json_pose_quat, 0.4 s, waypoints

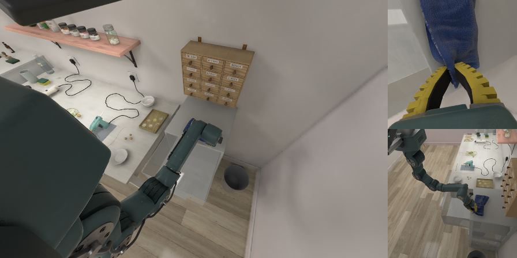R 120 464 915, -2 45 -89, -1 89 45, 5. Base. Head 113 54. Camera 171 66 1565, -23 53 -81, 92 40 0
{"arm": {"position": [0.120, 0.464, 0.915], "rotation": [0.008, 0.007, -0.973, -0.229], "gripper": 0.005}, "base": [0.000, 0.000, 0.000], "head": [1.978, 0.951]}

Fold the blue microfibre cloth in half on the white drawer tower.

{"arm": {"position": [0.120, 0.471, 0.905], "rotation": [0.003, 0.016, -0.994, -0.107], "gripper": 0.006}, "head": [1.976, 0.950]}
